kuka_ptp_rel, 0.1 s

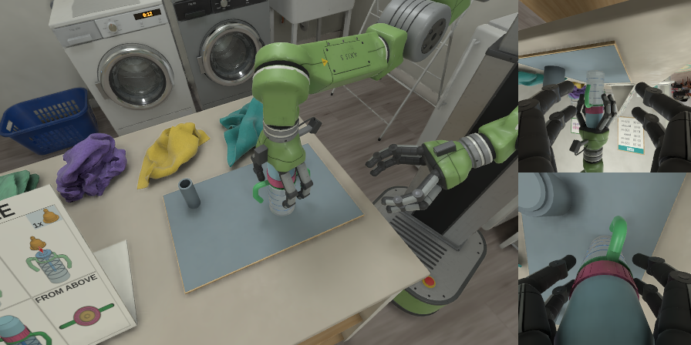R joints 6 6 50 46 136 125 46, 563 -248 94, 3 0 -100, 11 99 0, 70, tips 19 -43 146, 18 43 146, -18 42 147, -18 -43 146. L joints -45 -18 -3 116 158 42 92, 416 -100 97, 69 -54 -48, 61 79 0, 76, tips 19 46 147, 18 -46 147, -18 -46 147, -18 46 147. Torso joints 785. Base. Camera 803 7 563, -38 -51 -77, -75 66 -7

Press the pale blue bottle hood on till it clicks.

R: PTP_REL {A1 -0.02, A2 -0.21, A3 -0.07, A4 0.18, A5 0.09, A6 -0.15, A7 0.10}
R: GRIP(70.1)
L: PTP_REL {A1 -0.02, A2 0.00, A3 0.02, A4 0.03, A5 -0.03, A6 0.07, A7 -0.01}
L: GRIP(76.1)
